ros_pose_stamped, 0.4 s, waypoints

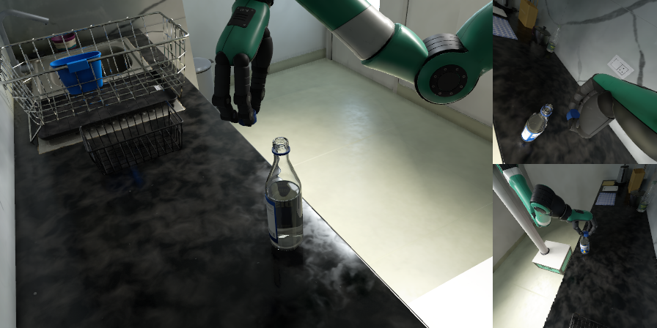R 676 -254 278, 9 4 -100, 82 56 10, 20, tips 22 39 153, 35 79 154, 8 79 154. Camera 912 306 602, -30 -75 -58, -90 43 -10
pose: {position: {x: 0.6759, y: -0.2543, z: 0.2779}, orientation: {x: 0.467, y: 0.883, z: 0.039, w: 0.028}}
gripper: {position: 0.0201}
thumb: {thumb_x: 0.0221, thumb_y: 0.0385, thumb_z: 0.1526}
index: {index_x: 0.0350, index_y: 0.0787, index_z: 0.1544}
middle: {middle_x: 0.0084, middle_y: 0.0793, middle_z: 0.1539}

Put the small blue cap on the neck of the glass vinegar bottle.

pose: {position: {x: 0.6494, y: -0.2075, z: 0.2759}, orientation: {x: 0.445, y: 0.894, z: 0.041, w: 0.020}}
gripper: {position: 0.0053}
thumb: {thumb_x: 0.0251, thumb_y: 0.0724, thumb_z: 0.1386}
index: {index_x: 0.0312, index_y: 0.0595, index_z: 0.1475}
middle: {middle_x: 0.0078, middle_y: 0.0607, middle_z: 0.1459}
